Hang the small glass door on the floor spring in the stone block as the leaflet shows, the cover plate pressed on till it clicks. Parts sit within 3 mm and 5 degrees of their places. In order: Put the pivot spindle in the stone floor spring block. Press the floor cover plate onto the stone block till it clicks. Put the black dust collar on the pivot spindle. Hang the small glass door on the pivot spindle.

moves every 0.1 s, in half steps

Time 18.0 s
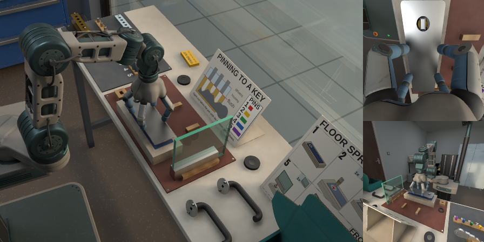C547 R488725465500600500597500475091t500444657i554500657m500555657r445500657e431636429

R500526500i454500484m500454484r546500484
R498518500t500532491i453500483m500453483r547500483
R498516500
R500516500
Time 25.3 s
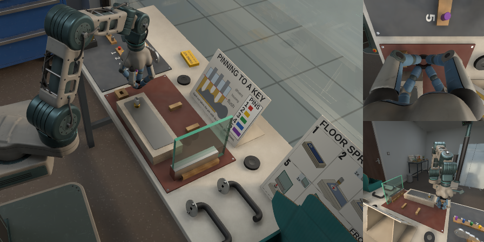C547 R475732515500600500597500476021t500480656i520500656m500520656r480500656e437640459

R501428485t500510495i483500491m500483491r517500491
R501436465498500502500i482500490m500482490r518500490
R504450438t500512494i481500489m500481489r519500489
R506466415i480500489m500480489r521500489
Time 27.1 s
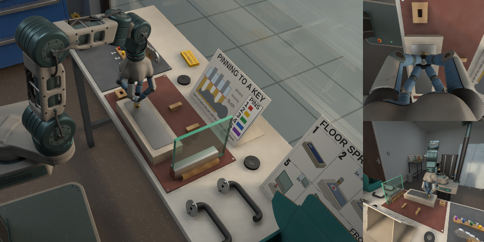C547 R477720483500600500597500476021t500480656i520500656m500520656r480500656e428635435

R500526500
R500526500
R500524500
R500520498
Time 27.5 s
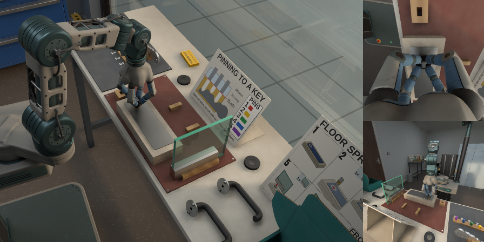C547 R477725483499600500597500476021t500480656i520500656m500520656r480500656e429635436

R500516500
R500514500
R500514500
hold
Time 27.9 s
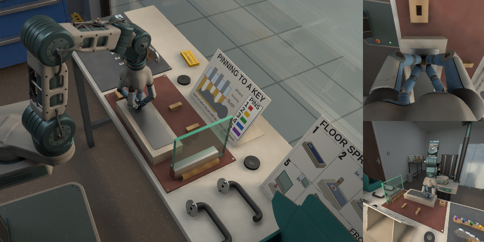C547 R477729483500600500597500476021t500480656i520500656m500520656r480500656e430635437

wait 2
Rt500513493i478500487m500478487r522500487
Rt500500499i496500497m500496497r504500497
Rt500491501i509500501m500509501r491500501
Rt500489502i511500502m500512502r488500502
R500502500t500489503i513500503m500514503r486500503
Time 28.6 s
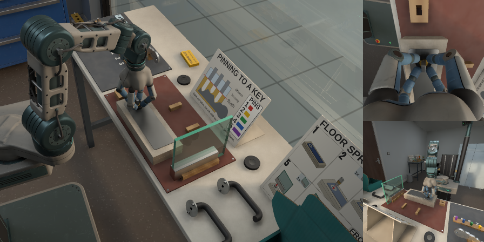C547 R477729483500600500597500476033t500473656i525500656m500525656r475500656e430635437

Rt500496502i507500502m500508502r492500502
Rt500499500i502500500m500502500r498500500
Rm500499500
Ri499500500r501500500
Rr501500500
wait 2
R500494500
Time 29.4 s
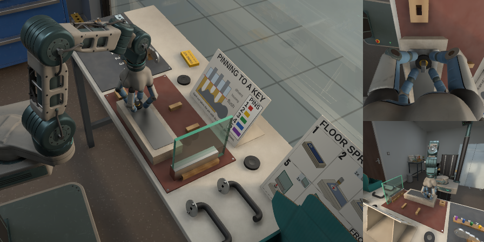C547 R477729483500600500597500476044t500469657i531500658m500531658r469500658e430635437

R500482500e501486494
R500466500e501468496
R500454498e500456498
R500448500e497456496
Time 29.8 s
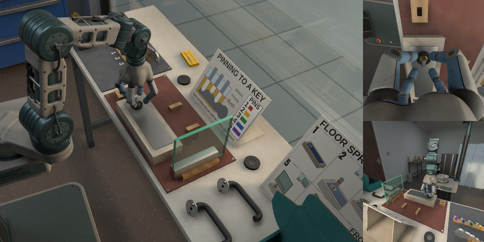C547 R477722483500600500597500476044t500469657i531500658m500531658r469500658e430630436

R500452500e498458498
R500460500e500460500
R500474502e505462503
hold
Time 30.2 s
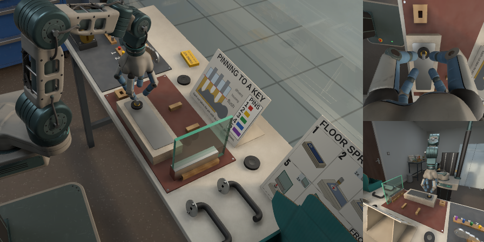C547 R477714483500600500597500476044t500469657i531500658m500531658r469500658e430621436

hold
hold
hold
hold
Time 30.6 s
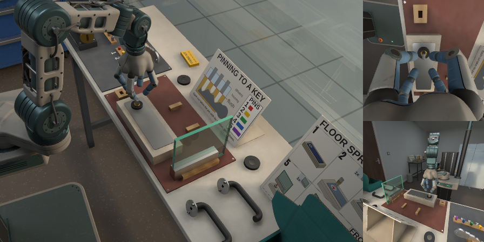C547 R477714483500600500597500476044t500469657i531500658m500531658r469500658e430621437

R511482484503500495500
R522462467506500491500
R532446445509500486500
R542440433511500482500
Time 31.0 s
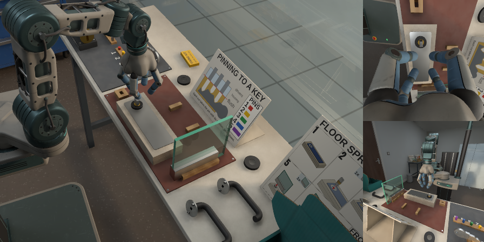C547 R483705475508600505597494476044t500469657i531500658m500531658r469500658e426620430

R548440425510500480500
R552444420512500479500
R555454416512500477500
R556464411512502477500
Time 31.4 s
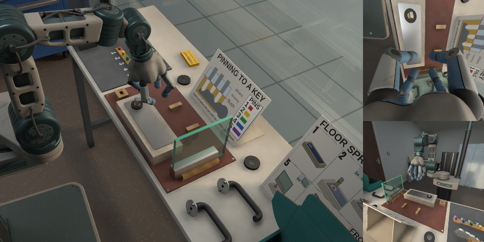C547 R495694458523596514595481474044t500469657i531500658m500531658r469500658e417619419

R557472409512500479500
R559474409512500479500
R561476408512500479500
R559480409512500477500
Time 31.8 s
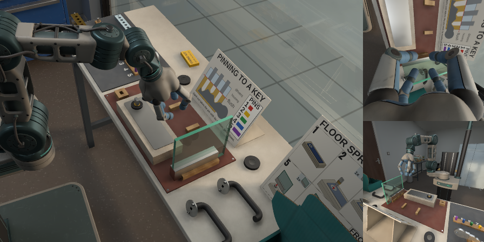C547 R508689439537590522591470472044t500469657i531500658m500531658r469500658e414619413

R556488413512500477500
R552498420511502482500
R541508437509502486500
R530512455506500489500
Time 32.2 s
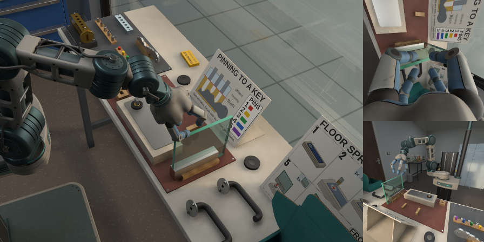C547 R518689424548583529587461469044t500469657i531500658m500531658r469500658e418620407

R516508476
R504502491501500496500
hold
hold
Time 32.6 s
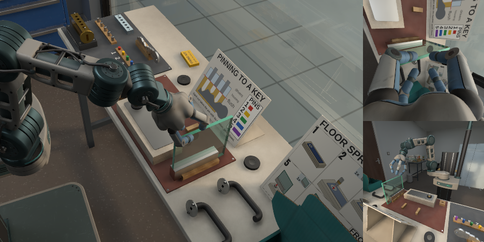C547 R520689422550581530586459469044t500469657i531500658m500531658r469500658e419620406

hold
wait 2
R500500502
hold
R500500502
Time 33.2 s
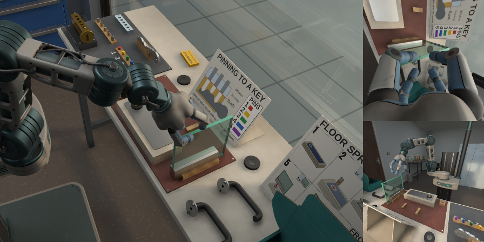C547 R520689423550582529586459469044t500469657i531500658m500531658r469500658e419620406

hold
hold
R509518506
R521534512e526506497
R528544517e534508497
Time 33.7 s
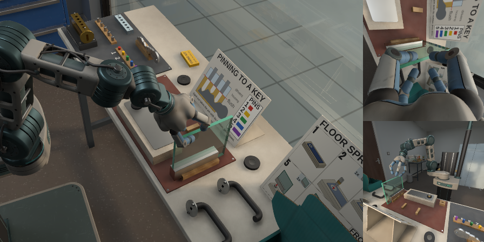C547 R522693424550582530586459469044t500469657i531500658m500531658r469500658e421621406

R525542515
R524538516500500500500
R521534514
R518530511
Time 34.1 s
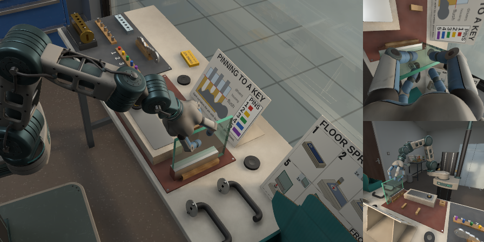C547 R527701427549582530586459469044t500469657i531500658m500531658r469500658e429623406

R516526509
R509516506
hold
hold
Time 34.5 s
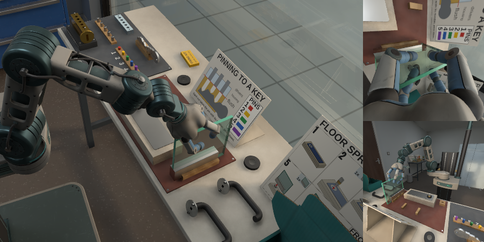C547 R529705429549582530586459469044t500469657i531500658m500531658r469500658e432623407

hold
hold
Rt500512500i488500500m500488500r512500500
R500500500
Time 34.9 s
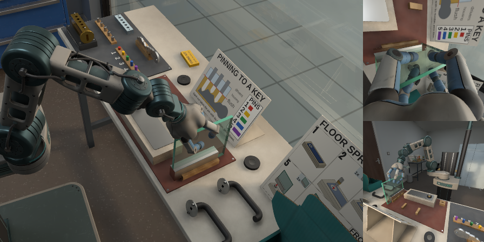C547 R529705429550582530586459469033t500474658i526500658m500526658r474500658e432623407

Rt500512500i487500500m500487500r513500500
Rt500507499m500493499
Rt500508496i487500494m500487494r513500494
Rt500518489i472500482m500472482r528500482
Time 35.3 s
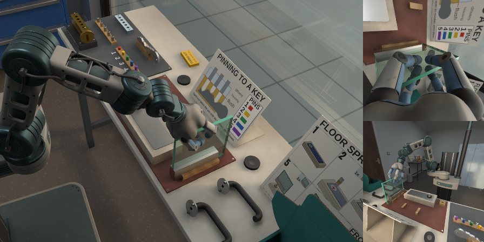C547 R529705429549582530586459469016t500483657i517500657m500518657r483500658e432623407

Rt500527482i460500468m500460469r540500468
Rt500526482i460500468m500460468r540500467
R500488498i461500469m500461469r539500468
R500470498i462500469
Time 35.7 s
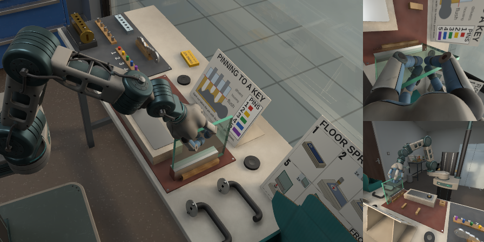C547 R529705428549582529586460469012t500485655i515500656m500516656r484500656e432623407

R498452500500504500500t500525484
R496440503500508498500
R491430506500516498500
R489428508500526498500
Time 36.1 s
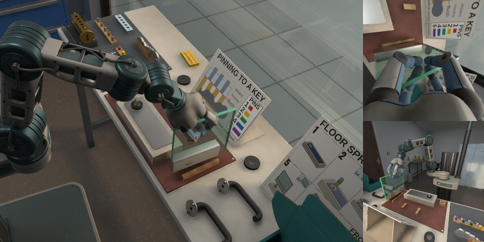C547 R529694429552582525583459462012t500485655i515500656m500516656r484500656e427622409

R483434516500534498500
R477448527500536500500
R468460535500536500500
R461470540500538500500
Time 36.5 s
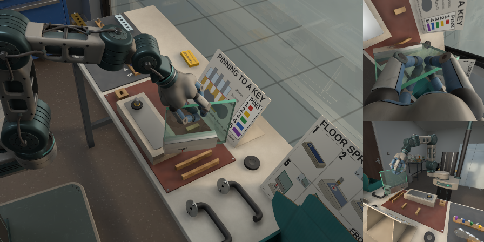C547 R524685434556582511570459441012t500485655i515500656m500516656r484500656e418619414

R456476543500538500500
R454480548500538498500
R454480548500536498500
R454482548500536500500e505502517
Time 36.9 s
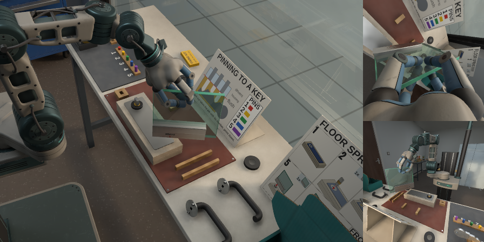C547 R515682443558582496552459425012t500485655i515500656m500516656r484500656e412619418

R454484548500538500500
R454486548500538500500
R455488550500538500500
R455492550498538500500
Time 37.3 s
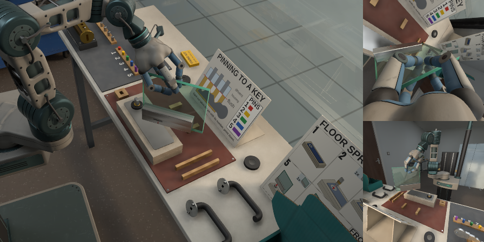C547 R506680453554582481530460413012t500485655i515500656m500516656r484500656e416619424

R454494548498538500500
R454494548498538500500
R454494548498538500500
R455496550498538500500
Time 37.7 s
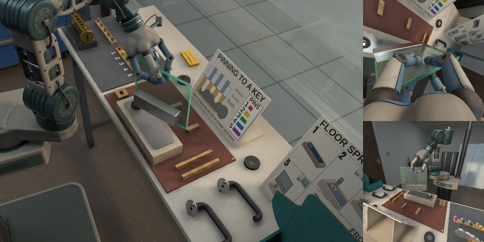C547 R496680462547582467506460409012t500485655i515500656m500516656r484500656e422619438

R458496545498534500500
R465496540498530500500e504500581
R468496535498528500500e483500587
R466496535498528500500e466500596
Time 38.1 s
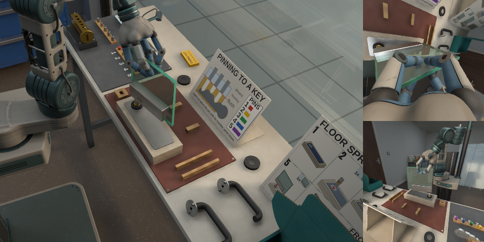C547 R489680470538582458486460409012t500485655i515500656m500516656r484500656e422619455

R463494538498528500500e457504604
R464496534498528498500e461504600
R472504526498522498500e477504570
R483508516498514498500e493502536
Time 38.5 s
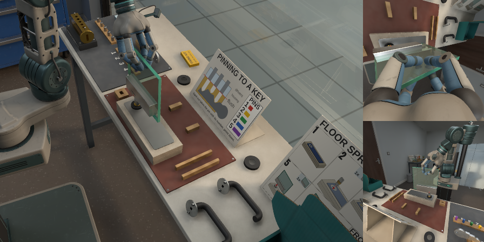C547 R483682476530582451470460413012t500485655i515500656m500516656r484500656e415619474

Re499502515
R496496501
hold
hold
